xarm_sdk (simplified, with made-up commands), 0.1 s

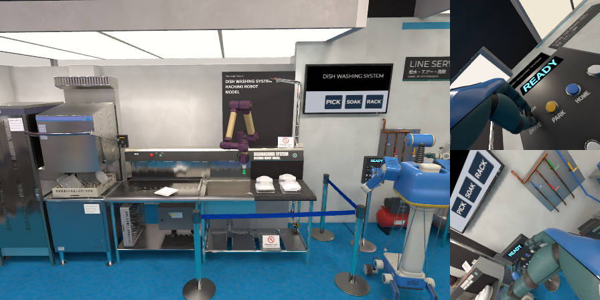R 489 -233 1297, 8 100 -5, 96 -9 -27, 96, tips 15 -12 123, 21 106 124, 4 106 125. L 712 135 1062, 99 14 0, 0 -1 -100, 13, tips 14 -30 124, 17 -57 126, 4 -60 125. Base. Camera -2415 1323 2010, 96 16 -24, 16 -99 -1
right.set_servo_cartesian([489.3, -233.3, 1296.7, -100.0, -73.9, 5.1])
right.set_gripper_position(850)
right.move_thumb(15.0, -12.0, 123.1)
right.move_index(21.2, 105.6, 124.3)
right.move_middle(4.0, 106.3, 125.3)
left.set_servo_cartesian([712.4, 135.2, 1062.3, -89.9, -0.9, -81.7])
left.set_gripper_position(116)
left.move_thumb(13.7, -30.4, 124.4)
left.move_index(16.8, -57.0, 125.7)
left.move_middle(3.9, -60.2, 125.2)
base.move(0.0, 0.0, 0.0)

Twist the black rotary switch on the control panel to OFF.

right.set_servo_cartesian([489.6, -231.8, 1296.9, -100.6, -73.9, 5.6])
left.set_servo_cartesian([712.5, 140.1, 1061.7, -90.3, -12.8, -81.2])
left.set_gripper_position(0)
left.move_thumb(17.4, -58.0, 113.2)
left.move_index(19.3, -37.4, 117.8)
left.move_middle(4.9, -50.3, 120.9)
base.move(0.0, 0.1, 0.0)
